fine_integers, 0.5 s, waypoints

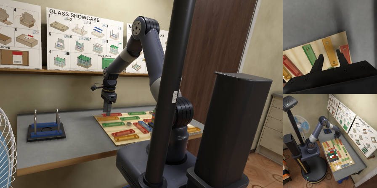R 523 65 57, 1 0 -100, 100 -5 1, 44. Base. Camera -428 488 463, 80 -54 -26, -52 -84 14
52344,6505,5701,22705,21699,112,4406,0,0,0

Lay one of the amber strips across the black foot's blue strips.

52318,5217,5120,22682,21664,70,4406,47,-12,-5
